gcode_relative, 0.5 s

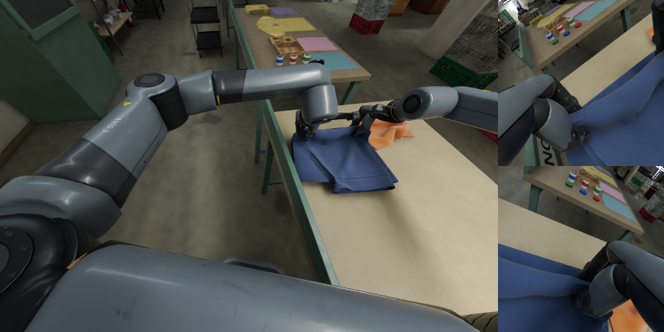R 641 -290 878, -2 17 -99, 100 5 -1, 3, tips 16 33 123, 24 51 125, 6 54 123, -13 49 122. L 587 -121 882, 3 -15 -99, -99 -16 -1, 3, tips 14 -33 123, 24 -50 125, 6 -53 124, -13 -49 122. Base. Head 10 55. Camera 122 12 1306, 57 10 -82, 17 -99 0

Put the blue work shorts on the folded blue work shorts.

T1 G91 G1 X19.7 Y6.8 Z-14.8 A-0.1 B0.2 C0.5 S0.2
T2 G91 G1 X20.0 Y7.3 Z-14.1 A0.2 B-0.3 C0.7 S0.1
